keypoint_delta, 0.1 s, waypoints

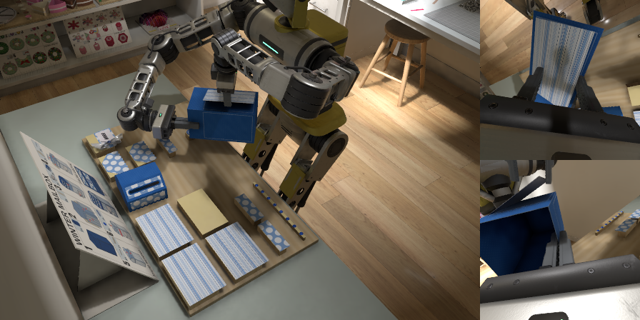R -120 878 1056, 99 0 -11, -11 0 -99, 2. L -19 779 1079, 3 96 29, -11 30 -95, 55. Base. Camera 1018, 1 70 72, 100 -2 0

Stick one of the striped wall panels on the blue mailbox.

R500500500499499495500499504 L503507531493490434494529441 B500500500
